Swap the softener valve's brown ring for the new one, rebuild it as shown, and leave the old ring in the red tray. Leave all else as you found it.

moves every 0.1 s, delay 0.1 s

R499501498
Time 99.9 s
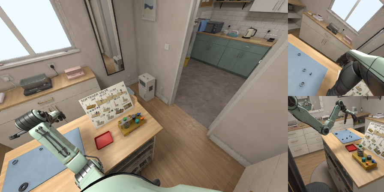C543 R362645330500600501444499583115t519487648i527625649m505626650r484626645e430646267

B500500504
B500500513
B500500526
R496502500 B500500537
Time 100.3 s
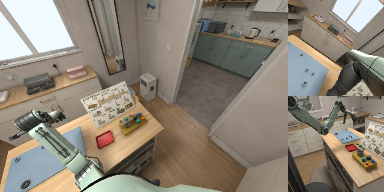C543 R362645330499600501444499583115t519487648i527625649m505626650r484626645e430646267

B500500547
R497502500 B500500555
R499503504 B502500564
R504507518499500500500 B502500562
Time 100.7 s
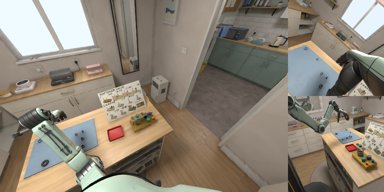C541 R365645339500600503444498583115t519487648i527625649m505626650r484626645e438647285

B501500555
R515504525 B501500546
R512498510 B501500539
B499500532
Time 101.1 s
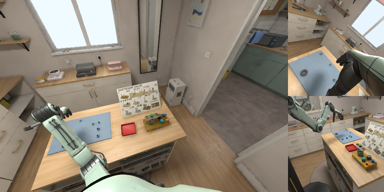C542 R369646344500600500445500583115t519487648i527625649m505626650r484626645e440646284

B498500521
R487506497
R498503505
hold
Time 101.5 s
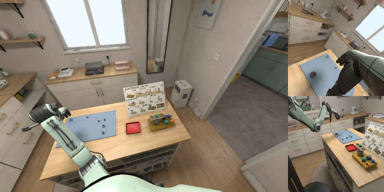C541 R369647344501600502444499583115t519487648i527625649m505626650r484626645e441646287

hold
hold
hold
hold
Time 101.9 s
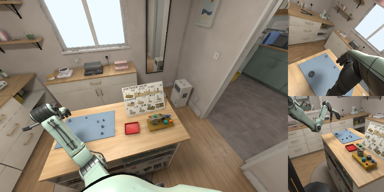C541 R368646344500600501444499583115t519487648i527625649m505626650r484626645e439646286

hold
hold
hold
R497503500
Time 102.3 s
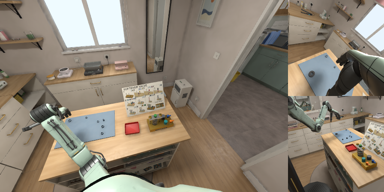C542 R368646344500600501444499583115t519487648i527625649m505626650r484626645e438646285

Ri499500500m500490500r500497500
Ri496500500m500464493r500471500
Ri494500499m501438469r501436480
R499501502i494500499m502444451r502433450
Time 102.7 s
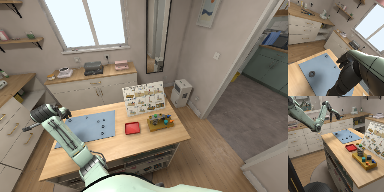C542 R368646344500600501444499583105t519487648i524625649m505597646r484605646e439647285

Rm504469452r503459443
Rr502487462
hold
Rm500500497r500500493
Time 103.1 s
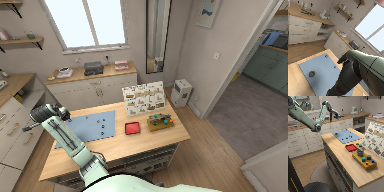C542 R368646344500600501444499583083t520487648i520625648m508553592r487548585e439647285

Rr500501495
Rr500501497
hold
hold
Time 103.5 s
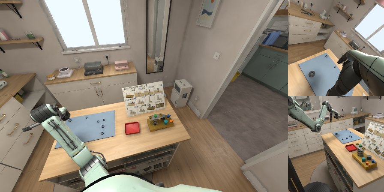C542 R368646344500600501444499583083t520487647i520625648m508553590r487548580e439647285

hold
R505495504499501500500t500502501i500492502
R514489506t500505501i500488502
R529489511499502500500t500508501i500487501
R543494515499503500500t500510501i500489500
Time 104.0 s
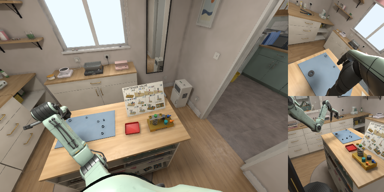C542 R371643345500600501445499584077t520489648i520617650m508553590r487548580e440646287

R550497517499503500500t500509501i500490500
R551500517500503499500t500506500i500490500
R551501516500503499500t500504498i500490500
R550502516499503499500t500503498i500490500
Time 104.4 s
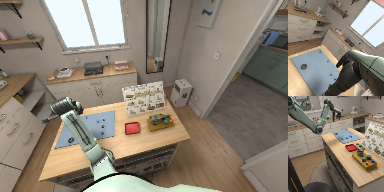C542 R392641351499600500449499586057t520501650i520602650m508553590r487548580e449650290

R551503517499503499500t500506500i500490500
R551504517500503499500t500509500i500495500
R551504517500503499500t500511500i500495500
R551505517500503499500t500511500
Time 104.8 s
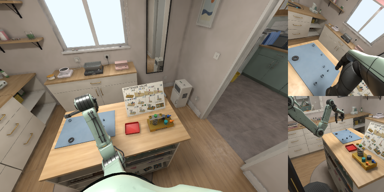C542 R415641358499600500453499588045t520508649i520591650m508553590r487548580e461654293

R550505516500503499500t500511500
R550505516499503499500t500505500
R551505517499503499500t500510499i501487498m500500498r500500498
R551506517500503499500t499500500i500499500m500500499r499500500
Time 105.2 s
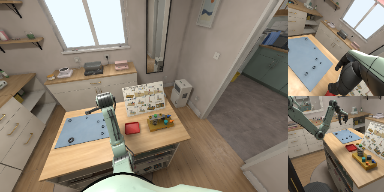C542 R438643364500600500457500590031t520520649i520588650m508553590r487548580e472656295

R551507517500503500500t499502500r500500501
R551507517500503500500t500501500i499506501m500500501r500500501
R551507517500504499500
R550507516500504499500
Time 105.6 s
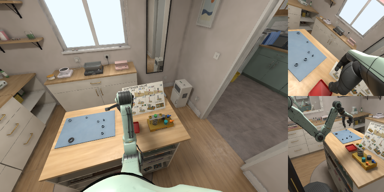C542 R461645371499600500461500592027t519524649i520586650m508553589r486548580e483657296

R550507516500503500500
R551508517500503500500
R552509517500503499500
R551510516500504499500
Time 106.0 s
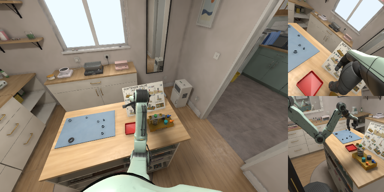C542 R484648378499600500465500594026t519525648i520587650m508553589r486548580e494656298

R550510516501504500500
R550511516501503500500
R550514516500503499500
R547516515500503499500
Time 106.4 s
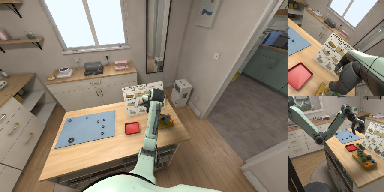C542 R507652385499600500470500595026t519525648i520587650m508553590r486548580e503654300

R535516512501503500500
R521515508
R509509504500501499500
hold
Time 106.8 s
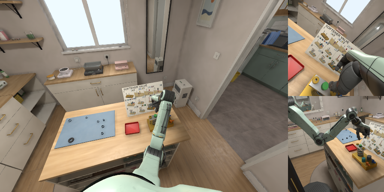C542 R522658389499600500473500596026t519525648i520587650m508553590r486548580e510653300

R499502502
hold
hold
hold
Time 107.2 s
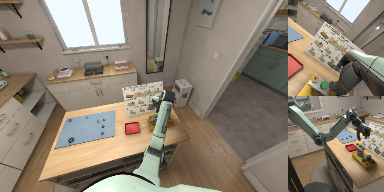C542 R523658389500600500474500596026t519525648i520587650m508553590r486548580e510653300

hold
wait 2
R499503504
hold
hold
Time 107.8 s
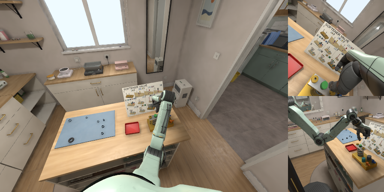C542 R523659390500600500473500596026t519525648i520587650m508553590r486548580e510653300

hold
R500512497
R501524492
R501529490
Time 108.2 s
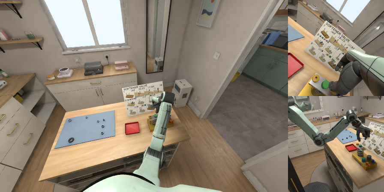C542 R523662389500600500474501596026t519525648i520587650m508553590r486548580e509653299

R501529491
R500527496500501500500
R500524500
R500515502
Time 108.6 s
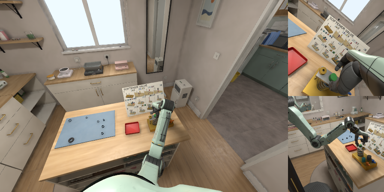C542 R523673385500600500474500597026t519525648i520587650m508553590r486548580e508658291

R500506502
hold
hold
Rt500503500i500496500
Rt500507500i501492500
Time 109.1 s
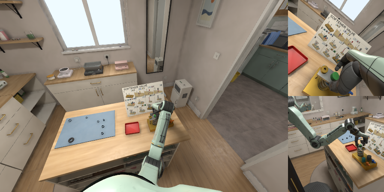C542 R524676385500600500474500597026t519525648i520587650m508553590r486548580e507659290

Rt500510500i501490500
Rt500511500i501489500
Rt500498500i500494500
Rt501507498i501492498
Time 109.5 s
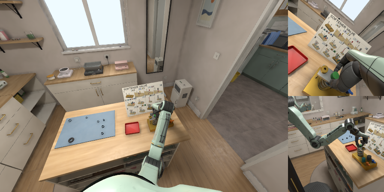C542 R524676385500600500474500597013t519532649i521576651m508553590r486548580e507659290

Rt502525492i504476491m500500497r500500497
Rt505542483i508462481m500499496r500500496
Rt504538485i507466484
Rt503531490i505472488m500500496r500500497
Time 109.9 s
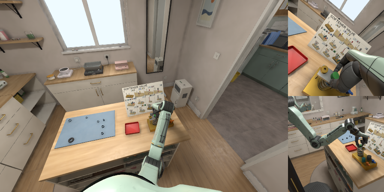C542 R523676385500600500474500597011t520533648i521574650m508552586r486548577e507659290

R500502502500500500500t502524493i504478491m500500496r500500497
Rt503528491i505473489m500500496r500500497
Ri505474489m500500496r500501497
Rt501521494i503480493m500500496r500501497
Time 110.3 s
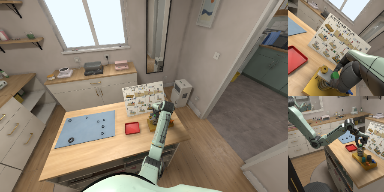C542 R524676385500600500474500597011t520533648i521574650m508552582r486549573e507659290

R499500502t501524493i503478491m500500496r500501497
R499496502t502528491i504473489r500501497
R500490502t502524493i504478491m500501497r500501497
R500484502t503528490i504475489r500501498
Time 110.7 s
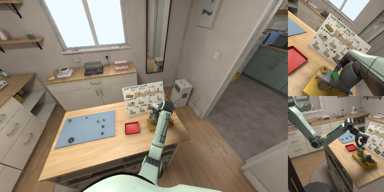C542 R524675385500600500474500597010t520533648i523573650m508552577r486550569e507659290

R500486502t504533488i504470487m500501499r500502499
Rt504526492i502476491m500501499r500502499
Rt504520494i502482493
hold
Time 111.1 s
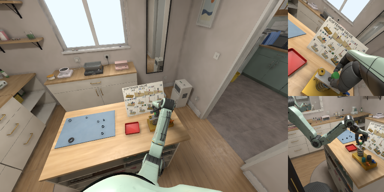C542 R524670385500600500474500597011t518534648i521573650m508554575r486552567e508658292

Rt504521494m500500501r500499500
R498497499t503517495i502485495
R496490496t503513497i502488497
R490491487t502511497i501490497
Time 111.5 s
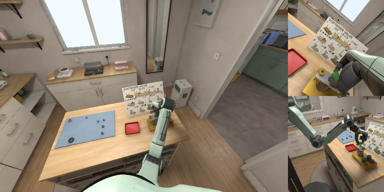C542 R523668384500600500474500597011t519534648i521574650m508554576r486552567e508658292

R481499473t502509498
R475510464
R474520463t501511498i502489497
R476528466t501512497i502488496
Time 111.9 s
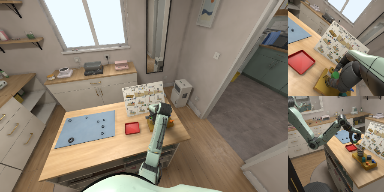C542 R515669372501600501474499597012t520533648i521574650m508554576r486552567e504662284

R478534469t501514496i502487496
R480539472t501515496i502486496
R483543476t501513497i502488497
R486546481t501510498i501490497
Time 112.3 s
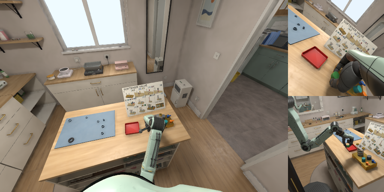C542 R506684357500600500474500597011t520534648i521575650m508554576r486552567e496669263

R489549485t501505499i501494498
R493547491t501506499i501493498
R496542496t501509498i501492498
R498532499t501511497i501490497
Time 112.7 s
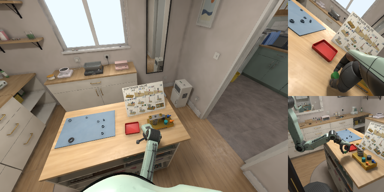C542 R502703351500600500474500597012t520533648i521575650m508554576r486552567e492671248

R499521500t501512497i502488497
R500512500t501513497i502487496
R500508500t501512497i502489497
Rt501514496i502488496
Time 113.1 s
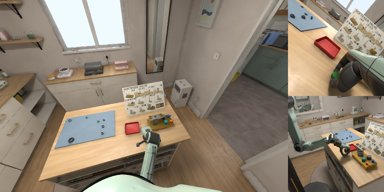C541 R502710352500600501474499597012t520533648i521574650m508554576r486552567e491671246

Rt501515496i502486496
hold
R500507500t501508498i501493498
R500505500t501500500i500501500
R500504500t500499500
Ri500501500
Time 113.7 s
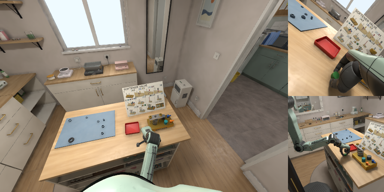C542 R502710351500600501474499597013t520533648i521575650m508554576r486552567e491671245

R499503501t500499500i500501500
Rt500499500i500502500
R500497501t500495500i499506500m500500501r500500501
R500487501t499490500i498513500m500499506r500498506
R500474503t499492500m500498509r500497508
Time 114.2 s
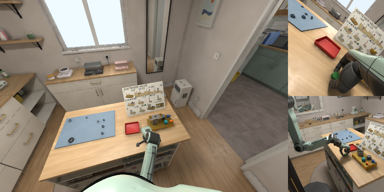C542 R502709351500600500474500597017t520530648i521578649m508554576r486552567e491671245

R501462506t499497500m500498509r500497508
R503456511m499500507r500499506
R504455516r500500504
R506456521
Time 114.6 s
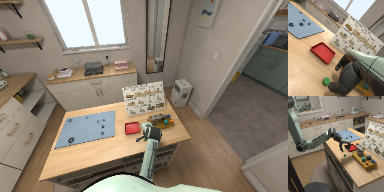C542 R502693353500600501474499597028t519523648i519589649m508552587r487548577e493670252

R508459526m500500502r500500501
R510463532r500500501
R512467536
R513474540
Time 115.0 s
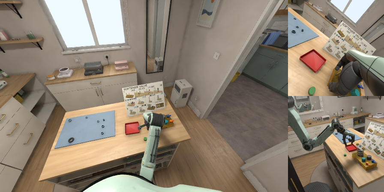C542 R506674364500600500474500597028t519523648i519589649m508552589r486548579e498667271

R514485543
R512496536
R507508523
R503512512
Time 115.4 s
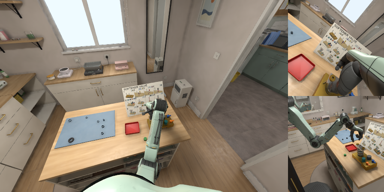C542 R511666380500600499474501597028t519523648i519589649m508552590r486548580e503660289

R501508504
hold
hold
hold
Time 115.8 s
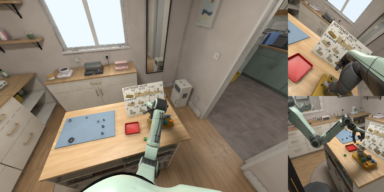C542 R512669383500600500474500597028t519523648i519589649m508552590r486548580e503660290

hold
hold
R500513504
R501522506
R500517507
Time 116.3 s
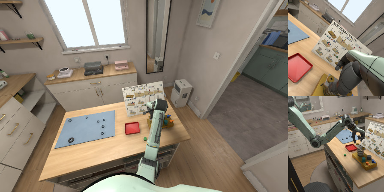C542 R512671383500600500474500597028t519523648i519589649m508552590r486548580e503660289

R499507508
hold
Rt501503500
R499502503t501504500
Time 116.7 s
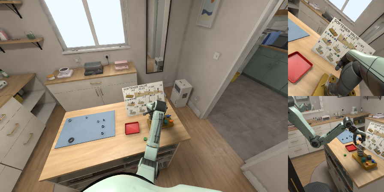C542 R512675385500600500474500597031t519520648i519589649m508552590r486548580e502660289

Rt501505500
Rt501506500
hold
Rt501507500
Rt501507500
R500502504t501508500
R505502510
R509503516t501509499
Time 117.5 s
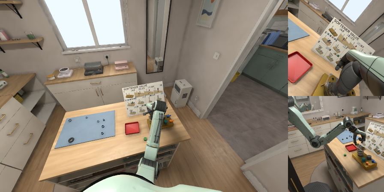C541 R512675386500600500474500597031t520520650i519589649m508552590r486548580e502660289

R505503523
R495502526t502512498
R484502520t504511498
R479502509t504506499
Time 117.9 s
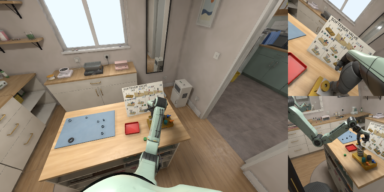C542 R513675393500600500474500597023t519529648i519589649m508552590r486548580e503657294

R481501495t500497500
R488501485t499493501
R497502481t499493501
R507503481t499493501
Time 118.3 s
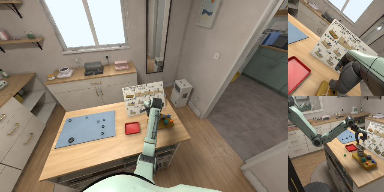C542 R506675390500600501474500597020t521531647i519589649m508552590r486548580e501659293

R516503487t497490501
R522503496t494489501
R522502510t491492501
R514502521t491498500
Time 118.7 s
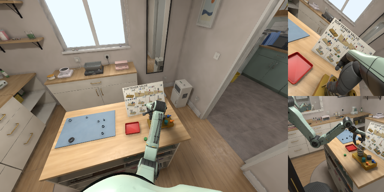C541 R513675386500600500475500597033t522519649i519589649m508552590r486548580e503661289

R501502526t495502500
R490502523500500500500t498504500
R482501513t501505500
R479501502t504505500
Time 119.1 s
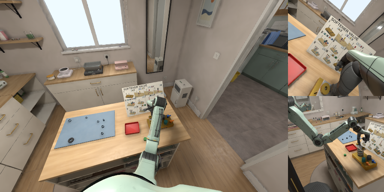C542 R512675394500600500474500597032t513520649i519589649m508552590r486548580e504657295

R483502490t507503500
R490502481t508500500
R501503478t507495501
R511504480t505490502
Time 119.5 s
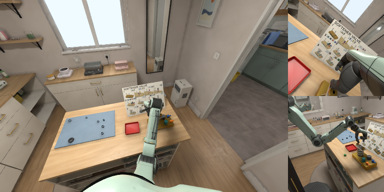C542 R506674389500600501474499597017t519534647i519589649m508552590r486548580e501659292

R519504489t499485502
R523504501t494486502
R518503515t490491500
R509502524t491499500
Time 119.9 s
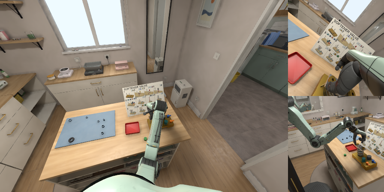C541 R513675387500600500475500597035t524516650i519589649m508552590r486548580e503660290

R496502524t494504499
R485501520t498507500
R480501508t502508500
R479501496t506508500
